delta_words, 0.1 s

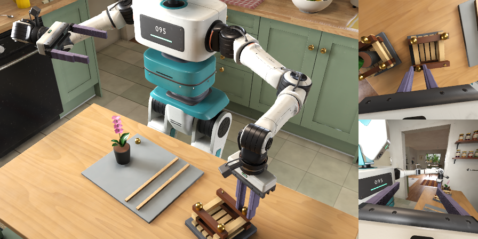R -274 570 1111, 96 7 -27, -28 13 -95, 128. L 177 857 694, 0 100 0, -61 0 79, 31. Base. Camera 952, 0 61 79, 100 1 0

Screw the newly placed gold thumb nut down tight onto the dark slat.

R right 0 L ccw 28 B500500500
